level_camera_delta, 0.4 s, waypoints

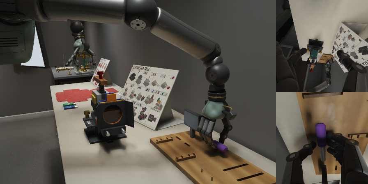R 254 362 820, 0 100 0, -94 0 -35, 27, tips 0 -24 145, 23 21 146, 0 21 147, -23 20 147. L -305 131 1440, 24 88 -41, 86 1 51, 80, tips 0 49 145, 23 -102 129, 0 -48 146, -23 -99 133. Base. Camera 406, -1 21 98, 100 5 0

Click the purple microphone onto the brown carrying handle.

R500505500500500500476t500535482i500481493m500480492r500480493 L500500500500500500501t500500500i500499499m500500500r500496497 B500500500
